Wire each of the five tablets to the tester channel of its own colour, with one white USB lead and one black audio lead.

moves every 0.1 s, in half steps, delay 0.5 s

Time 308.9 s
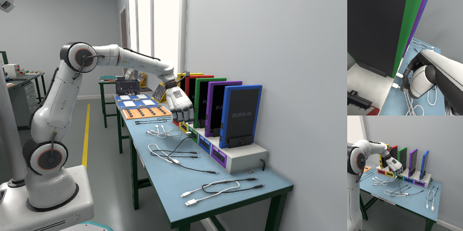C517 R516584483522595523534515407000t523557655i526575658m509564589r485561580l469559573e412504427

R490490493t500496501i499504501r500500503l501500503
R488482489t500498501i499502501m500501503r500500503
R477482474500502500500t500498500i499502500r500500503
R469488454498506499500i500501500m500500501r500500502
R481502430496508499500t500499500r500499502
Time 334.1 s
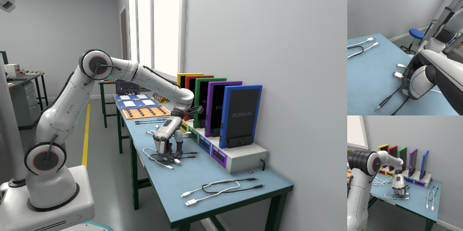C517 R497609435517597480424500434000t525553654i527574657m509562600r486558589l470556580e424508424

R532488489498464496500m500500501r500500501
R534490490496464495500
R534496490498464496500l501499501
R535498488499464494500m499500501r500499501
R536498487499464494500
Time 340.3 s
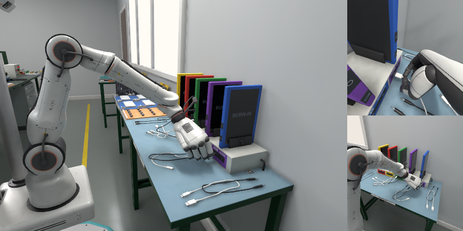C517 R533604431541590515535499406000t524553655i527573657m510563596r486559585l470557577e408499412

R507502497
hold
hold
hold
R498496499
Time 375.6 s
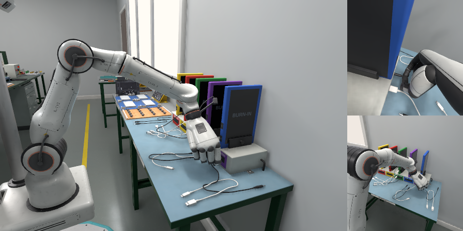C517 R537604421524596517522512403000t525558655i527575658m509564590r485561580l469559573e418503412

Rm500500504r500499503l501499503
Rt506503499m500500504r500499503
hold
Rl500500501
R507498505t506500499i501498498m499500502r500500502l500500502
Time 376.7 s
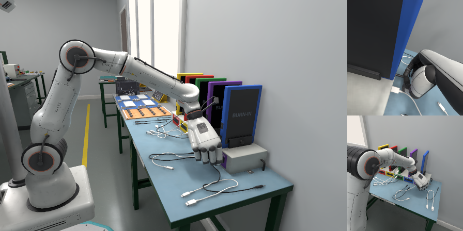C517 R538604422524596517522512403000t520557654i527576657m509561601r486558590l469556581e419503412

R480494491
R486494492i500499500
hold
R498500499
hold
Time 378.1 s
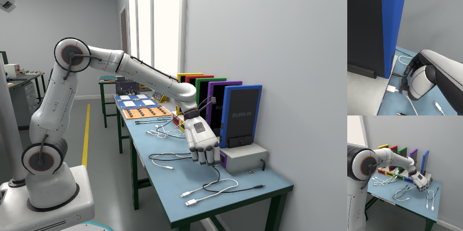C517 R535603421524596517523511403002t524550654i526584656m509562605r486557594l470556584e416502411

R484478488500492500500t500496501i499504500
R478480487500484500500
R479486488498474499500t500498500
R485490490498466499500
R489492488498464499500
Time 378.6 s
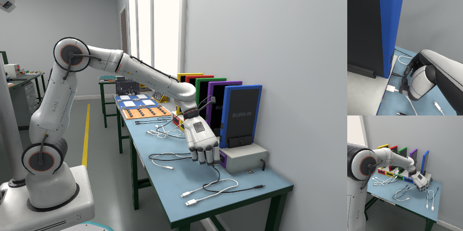C517 R534602420524596517522511403002t524549654i526584657m509562605r486557594l469556585e414501411

R490492486500464500500
R492494487500464500500
R492494487500464497500
R492496484500464497500
R492496484500466497500
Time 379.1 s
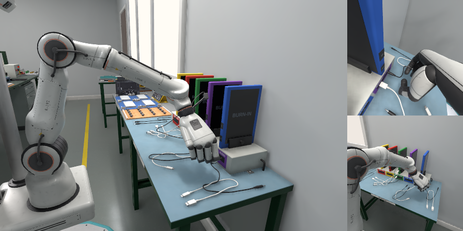C517 R530598417520596521543510411008t524546655i525588657m509562605r486557594l469556584e404498406

R493496485498466499500
R493494485498464499500
R493496485501464498500
R494496484501464498500
R496498485498464499500
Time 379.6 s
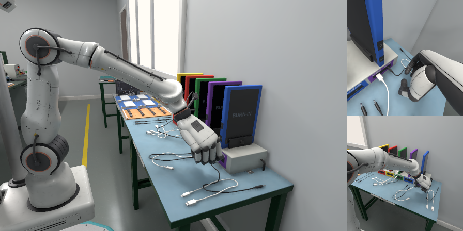C517 R527597414512596526572510431008t524546655i525588657m509562605r486557594l469556584e396496403

R496498485498464499500
R494498484500464497500
R494498484500464497500
R496500485501464498500
R495500487501464498500
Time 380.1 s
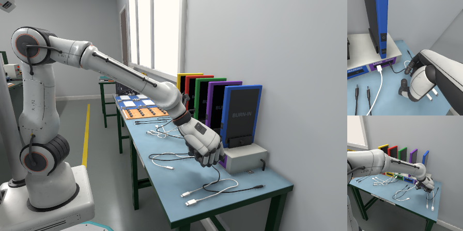C517 R525597410503596528591509459008t524546655i525588657m509562605r486557594l469556584e395496401

R495500487501464498500
R495498487500464500500
R498500486500464500500
R498500486501464498500
R495502487501464498500
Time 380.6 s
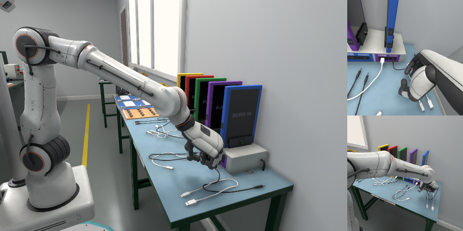C517 R524597406495596527600507495008t524546655i525588657m509562605r486557594l469556584e398497399

R495500487501464498500
R495500487501464498500
R496502485500464500500
R496502488500464500500
R495500487500462500500
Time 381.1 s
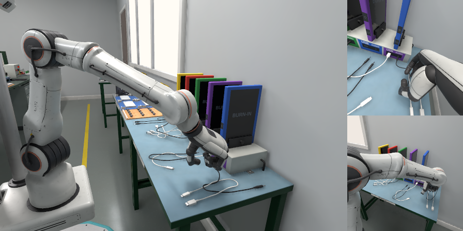C517 R523597403488596524596506526008t524546655i525588657m509562605r486557594l469556584e407499396

R495500487502464501500
R496502488502464501500
R495502487500464500500
R494502488500464500500
R494500488502464501500
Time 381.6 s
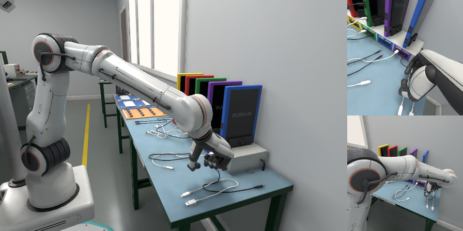C517 R521597398481597518580504560008t524546655i525588657m509562605r486557594l469556584e416502392

R495502487502464501500
R495502487502464501500
R495502489502464501500
R495502489502464501500
R494502488500464500500
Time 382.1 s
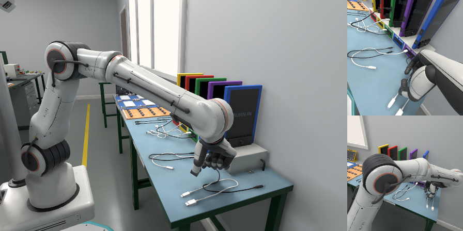C517 R520597395477597512558503582008t524546655i525588657m509562605r486557594l469556584e427507388

R494502488499464502500
R492502490500462503500
R494504491500462503500
R494506491500464503500
R494506491500464503500
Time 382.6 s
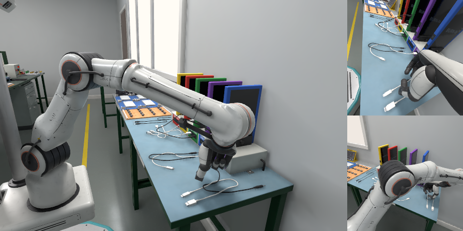C517 R519598391475597506527501596008t524546655i525588657m509562605r486557594l469556584e436514385

R494506491500464500500
R495508494499470502500
R496508499499478502500
R497504500499488502500
hold
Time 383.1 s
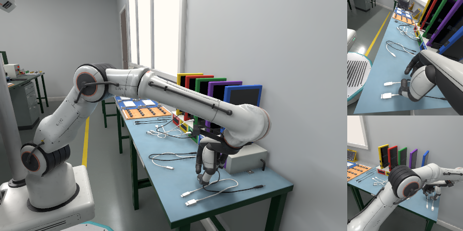C517 R518599388474597498492500600008t524546655i525588657m509562605r486557594l469556584e445521384

hold
hold
hold
hold
R496498502
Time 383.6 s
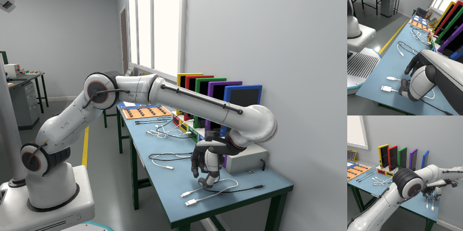C517 R518601386476597493472500596008t524546655i525588657m509562605r486557594l469556584e449524385

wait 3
R477510494
R460524487
R468534490503502500500
R490540498
R498536499
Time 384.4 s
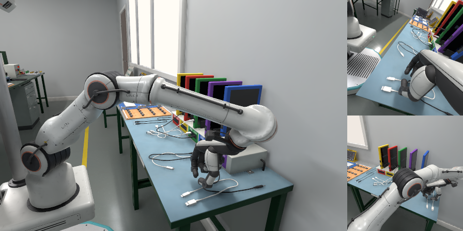C517 R517601386475597492472500596008t524546655i525588657m509562605r486557594l469556584e448524386

R500524500
R497510500
R497500500498500499500
hold
hold
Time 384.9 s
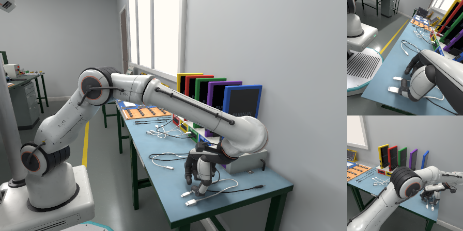C517 R512609385475597494472499596008t524546655i525588657m509562605r486557594l469556584e446522385

R499500502
hold
R497502500
R497504500
Rt500504500i500496500
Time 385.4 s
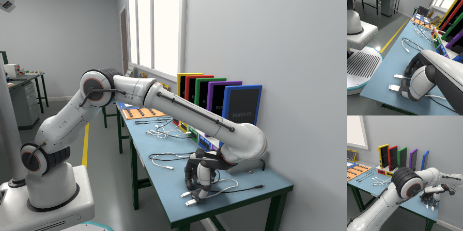C517 R512612384475597493473500596008t524546655i525588657m509562605r486557594l469556584e446522385

Rt500506500i501495500
R498504499i501495500
Rt500503500i501495500
R498502499t500502500i500495500
Rt500502500i500495500
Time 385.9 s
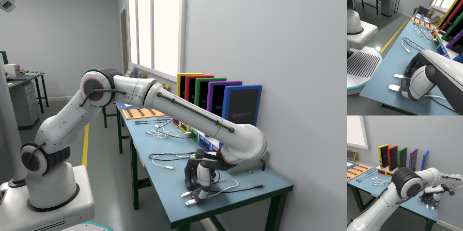C517 R512612385475597493473500596007t524546655i525587657m509562605r486557594l469556584e446522385

Rt500503500i500495500
Rt500503500i501495500
R497504500t500504500i501495500
Rt500499500i500499500
Rt500504498i500497497m500500498r500501498l501500499
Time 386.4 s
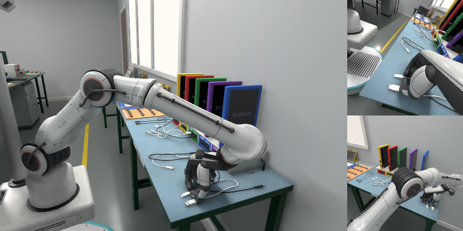C517 R512612385475597493473500596000t525552654i526580657m509562605r486557594l469556584e446522385

R497502500m500500496r500500496l501500496
Rt500503499i500497499m500500495r500500496
Ri500498500m500500496r500501497
Rt500503499m500500497r500501498l500501498
Rt500504499i500497499m500500497r500501497l500501498
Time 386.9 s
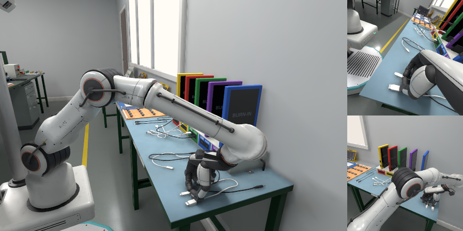C517 R512612385475597493473500596000t525553654i527575657m509562605r486557594l469556584e446522385

Rt501505498i501496498l500501498
R497496500t501506498m500500498r499501498
R499488502500504500500i501495498m500500498r499501498l501500498
R499478502498510499500t501507497i501494497m500501497r500501498
R500474500500518497500m500500496r500501497l500501497
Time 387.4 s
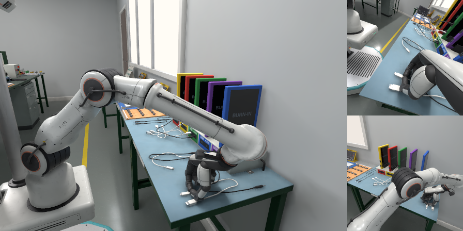C517 R512613384475597493473500596000t525554654i527574656m509562599r486558588l470557579e446522385

R500476500498528496500t500505498i500496498m500500496r500501496l500501497
R500474503496534495500m500501496l500501497
R499472504496536495500t501506497i501495497r500501497l500501498
R500472507496536495500t501508496i501493496m500501498r499502498l500501498
R501474508496536495500t501509496
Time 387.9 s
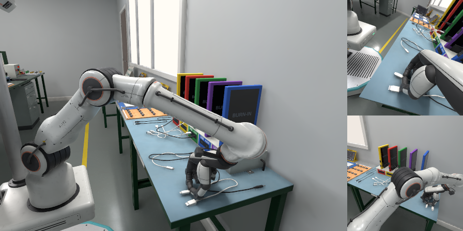C517 R512610385475597494478501597000t525555654i527574656m509563595r486559585l470557577e444520384

R502476511495536494500t501510495i502491495
R502478511496536495500t501511494i502490494r500501499
R502478514495538497500m500500499
R502480514495536497500
R503480517495536497500
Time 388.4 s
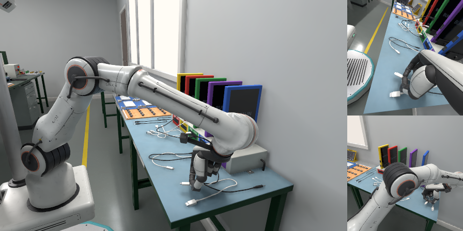C517 R513603386477597498510505599000t525555654i527574656m510564590r486560580l469559573e434512385

R503482517497536498500
R505482518497536498500
R506482516497536498500
R505484518497536498500
R505486518497536498500
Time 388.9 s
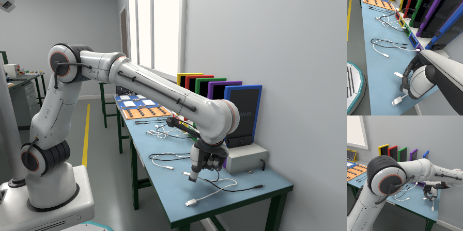C517 R514598390479598501543509590000t525555654i527574656m510564589r486561579l469559572e423505389

R505486518498536499500
R505486518498536499500
R503488520498536499500
R505490521498536499500
R505490521501536498500
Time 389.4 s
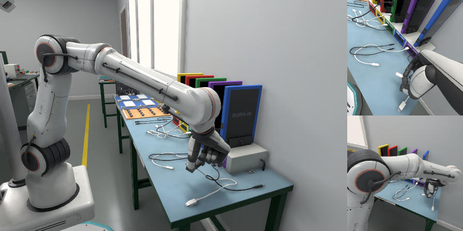C517 R516594395480598505571511569000t525555654i527574656m510564589r486561579l469559572e412500393

R505490521501538498500
R503490520501538498500
R503490520501536498500
R503490520501536498500
R505492521502536497500
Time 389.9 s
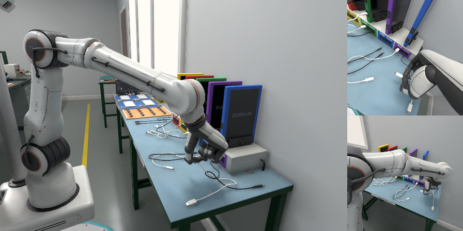C517 R518592400482598510590512541000t525555654i527574656m510564589r486561579l469559572e403498397

R505492521504536498500
R503492520504536498500
R505490521503536495500
R505492521503536495500
R505494521503536495500
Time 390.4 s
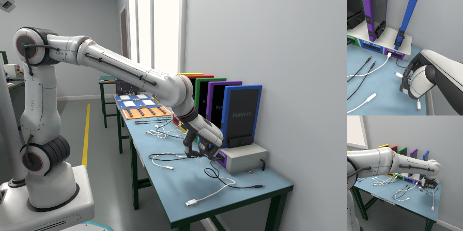C517 R520589406489598518599511504000t525555654i527574656m510564589r486561579l469559572e395496400

R505494521503536495500
R507494522503536495500
R507494522503536492500
R507496522503536492500
R508496520503536492500
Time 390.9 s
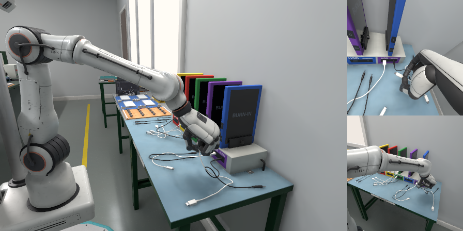C517 R522587411498597524596508473000t525555654i527574656m510564589r486561579l469559572e390496401

R509498519502536494500
R509498519500536493500
R511498520500536490500
R511498520500536490500
R512500518500536493500
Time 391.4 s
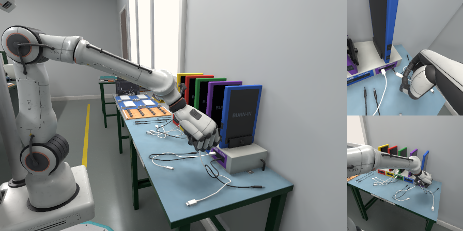C517 R524586417513596525582504443000t525555654i527574656m510564589r486561579l469559572e388496402

R513500516499534492500
R512502514499532492500
R514500512499530492500
R517500510498522496500
R517502510498512499500
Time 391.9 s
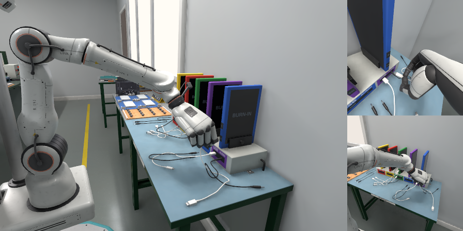C517 R528586422529594518558498418000t525555654i527574656m510564589r486561579l469559572e394496404

R511502505
R504500501501502498500
Rt502510495i502491495
R498498499t501506497i501495497
Rt501505497i501496498
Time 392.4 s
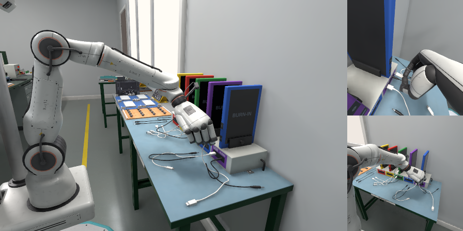C517 R533585425538592508535493406000t525555654i527574656m510564589r486561579l469559572e404498410

R504500498
R510504497
R510504497
R507500500
R504496501
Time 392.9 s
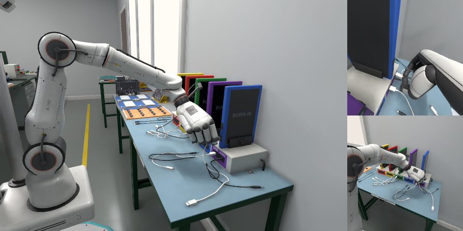C517 R534586425539592507533493406000t525555654i527574656m510564589r486561579l469559572e404498410

R502496501
R500494503t502507497i501495497
R500494503i501494497
R502492504t502509496i501492496
Rt502510495i501491495
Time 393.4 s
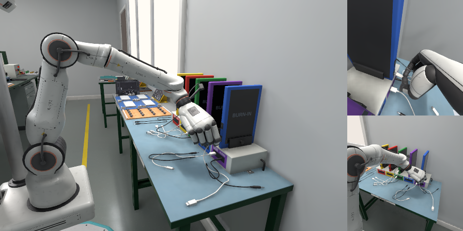C517 R536587425539592507533494406000t525555654i527574656m510564589r486561579l469559572e406499411

R502492504t502511494i502490494
R500492503t503512494
R500490503
R502490501
R502488501
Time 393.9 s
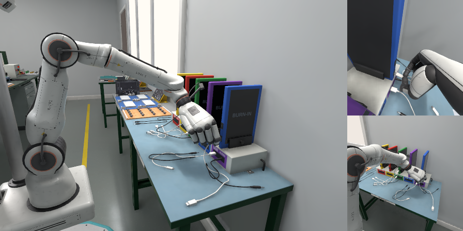C517 R536586426539592507533494406000t524555654i527574656m510564589r486561579l469559572e406499411

R502486501
hold
Rt502512494i502488493
hold
hold
